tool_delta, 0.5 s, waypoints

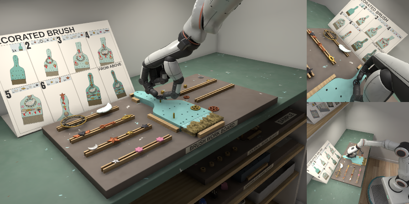R 8 350 812, -3 100 2, -85 -3 53, 8, tips 24 45 155, 25 85 157, 9 64 88, -15 61 79, -31 59 72. Base. Camera 1205, -2 41 91, 100 4 0

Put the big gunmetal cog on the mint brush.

R500499512500500500492t500505498i501495498m500500500r500500499l501499501 B500500500
